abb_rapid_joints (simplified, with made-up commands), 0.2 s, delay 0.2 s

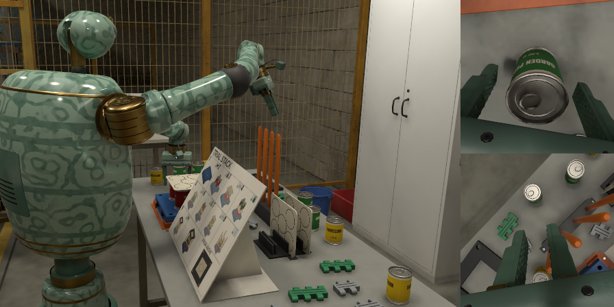R joints 112 16 -90 53 123 -133 -38, 635 -227 356, 21 -37 -91, -88 -48 -1, 22. L joints 81 28 -92 83 106 -96 129, 518 149 48, 0 1 -100, -70 72 1, 82. Torso joints 360. Base. Camera -536 -1136 563, 70 67 -23, 69 -72 1
T_ROB_R: MoveAbsJ [111.9,15.9,-89.5,52.8,122.9,-133.5,-38.0], v10, fine, tool0;
T_ROB_R: g_MoveTo 21.8;
T_ROB_L: MoveAbsJ [80.8,28.4,-91.6,82.9,106.3,-96.0,129.2], v10, fine, tool0;
T_ROB_L: g_MoveTo 81.9;
Set_torso [360.1];
Set_base [0.0,0.0,0.0];

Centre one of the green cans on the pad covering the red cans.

T_ROB_R: MoveAbsJ [111.9,16.0,-89.6,52.9,123.0,-133.5,-38.0], v10, fine, tool0;
T_ROB_L: MoveAbsJ [80.8,28.4,-91.6,83.0,106.5,-96.1,129.3], v10, fine, tool0;
T_ROB_L: g_MoveTo 34.3;
Set_base [0.2,0.0,0.0];
